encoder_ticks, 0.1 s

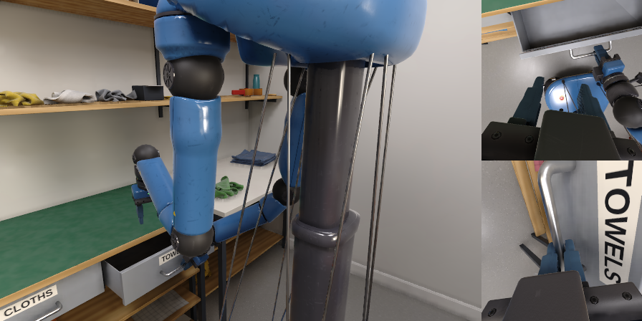R joints -38 -1 65 -36 -38 -30, 454 -29 685, 60 1 -80, 80 3 60, 12. L joints -13 0 121 3 -110 -6, 440 121 951, 17 -9 -98, -35 -94 3, 50. Torso joints 735. Base. Camera -368 606 1383, 63 -74 -25, -76 -65 1
1618,2038,2785,1639,1613,1704,12,1899,2048,3430,2084,793,1982,50,735,0,0,2048

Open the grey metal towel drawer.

1601,2009,2829,1676,1582,1686,0,1899,2045,3435,2083,793,1983,50,736,0,0,2048
